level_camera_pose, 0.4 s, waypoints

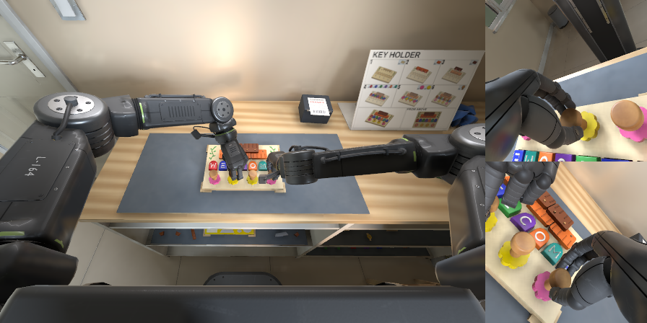R 97 500 316, 0 100 0, -15 0 99, 21, tips 13 22 104, 20 56 105, 5 55 105, -9 36 47, -18 35 43. L -32 501 315, 0 100 -1, -50 1 87, 21, tips 13 -21 105, 20 -54 105, 5 -55 105, -9 -36 47, -18 -35 43. Base. Head 0 54. Camera 569, 0 81 59, 100 0 0
R524625329500600500485500599021t500500500i500500500m500500500r500500500l500500500 L492625329500600499450501587021t500500500i500500500m500500500r500500500l500500500 B500500500 E500500

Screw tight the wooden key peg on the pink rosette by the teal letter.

R524625328501600499429501570026t500497500i500502500m500504500 L492625329499600501408499540026t501502500i500498500m500498500
